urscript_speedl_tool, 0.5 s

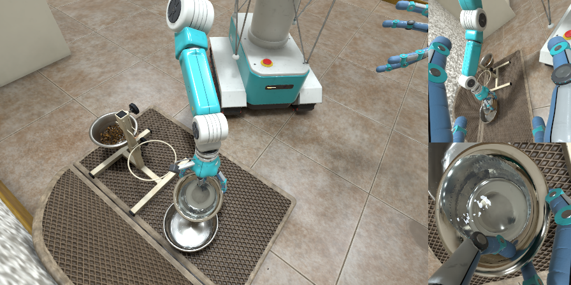R 9 622 297, -5 98 -19, 31 20 93, 5, tips 0 14 107, 61 0 123, 0 33 129, -64 0 124. L 407 248 476, -89 33 31, 32 -5 95, 126, tips 0 73 123, 73 0 123, 0 -73 123, -73 0 123. Camera 753, 6 81 59, 100 -7 0

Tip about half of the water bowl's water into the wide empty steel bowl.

speedl(in_tool([0.000, -0.006, -0.006, -0.13, -0.01, 0.00]), a=5) # right
rq_move(255) # right
set_thumb([0.000, 0.000, 0.000]) # right
set_index([0.000, 0.000, 0.000]) # right
set_middle([0.000, 0.000, 0.000]) # right
set_ring([0.000, 0.000, 0.000]) # right
speedl(in_tool([0.000, 0.000, 0.000, 0.00, 0.00, 0.00]), a=5) # left
rq_move(0) # left
set_thumb([0.000, 0.000, 0.000]) # left
set_index([0.000, 0.000, 0.000]) # left
set_middle([0.000, 0.000, 0.000]) # left
set_ring([0.000, 0.000, 0.000]) # left
